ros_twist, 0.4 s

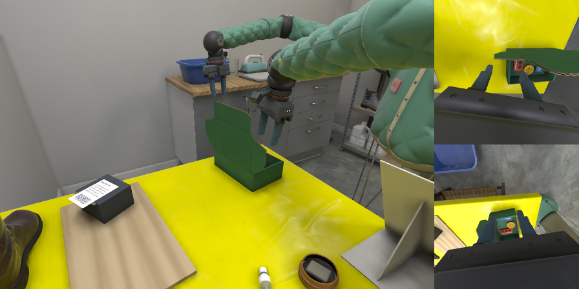R 795 -155 1011, -10 9 -99, -70 -72 1, 44. L 592 195 971, 13 -6 -99, 52 -85 12, 58. Base. Camera 634 873 1267, 15 -89 -44, -99 -16 -1

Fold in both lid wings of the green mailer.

right_twist: {linear: {x: 0.022, y: 0.132, z: -0.031}, angular: {x: -0.03, y: 0.02, z: -0.02}}
right_gripper: {position: 0.044}
left_twist: {linear: {x: 0.022, y: 0.040, z: 0.026}, angular: {x: 0.08, y: -0.05, z: -1.48}}
left_gripper: {position: 0.058}
cmd_vel: {linear: {x: 0.000, y: 0.000}, angular: {z: 0.000}}
